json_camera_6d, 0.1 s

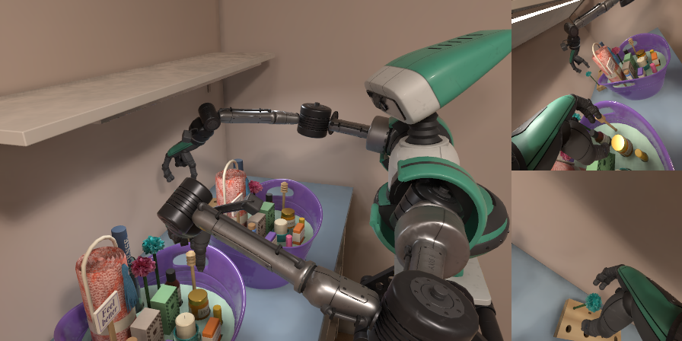R -225 24 1156, 4 92 40, -94 -10 32, 63, tips 15 8 125, 24 86 125, 6 86 125, -10 40 66, -21 39 60. L -108 159 729, -1 85 53, 21 52 -83, 43, tips 15 -18 124, 24 -76 125, 6 -76 125, -10 -40 66, -21 -39 60. Base. Camera 684, -2 -93 -37
{"right": {"position": [-0.225, 0.024, 1.156], "rotation": [-0.332, 0.390, -0.858, -0.942, -0.101, 0.319], "gripper": 0.063, "thumb": [0.015, 0.008, 0.125], "index": [0.024, 0.086, 0.125], "middle": [0.006, 0.086, 0.125], "ring": [-0.010, 0.040, 0.066], "little": [-0.021, 0.039, 0.060]}, "left": {"position": [-0.108, 0.159, 0.729], "rotation": [0.978, -0.102, 0.180, 0.207, 0.518, -0.830], "gripper": 0.043, "thumb": [0.015, -0.018, 0.124], "index": [0.024, -0.076, 0.125], "middle": [0.006, -0.076, 0.125], "ring": [-0.010, -0.040, 0.066], "little": [-0.021, -0.039, 0.060]}, "base": [0.000, 0.000, 0.000]}

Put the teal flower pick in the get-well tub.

{"right": {"position": [-0.240, 0.020, 1.194], "rotation": [-0.325, 0.363, -0.873, -0.945, -0.104, 0.309], "gripper": 0.063, "thumb": [0.015, 0.008, 0.125], "index": [0.024, 0.086, 0.125], "middle": [0.006, 0.086, 0.125], "ring": [-0.010, 0.040, 0.065], "little": [-0.021, 0.039, 0.060]}, "left": {"position": [-0.108, 0.159, 0.729], "rotation": [0.978, -0.101, 0.180, 0.206, 0.518, -0.830], "gripper": 0.043, "thumb": [0.015, -0.018, 0.124], "index": [0.024, -0.076, 0.125], "middle": [0.006, -0.075, 0.125], "ring": [-0.010, -0.040, 0.066], "little": [-0.021, -0.039, 0.060]}, "base": [0.000, 0.000, 0.000]}
